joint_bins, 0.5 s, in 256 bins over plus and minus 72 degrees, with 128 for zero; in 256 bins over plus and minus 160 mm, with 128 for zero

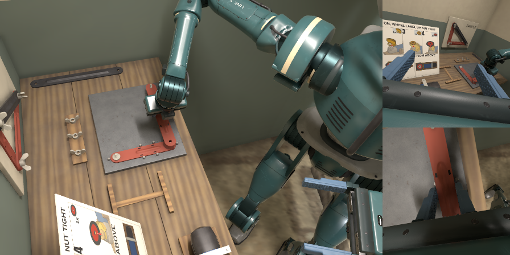R joints 55 100 -80 126 -112 89 155, 228 -497 868, -23 -35 -91, -83 56 -1, 34. L joints 29 11 -20 136 -125 69 -2, 400 -18 1139, 44 -89 -9, -90 -44 4, 110. Torso joints 380. Base. Camera 738 -83 1679, -52 -30 -80, -60 79 9

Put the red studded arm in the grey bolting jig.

126 127 126 126 126 126 129 0 128 128 128 128 128 128 128 255 128 128 128 128
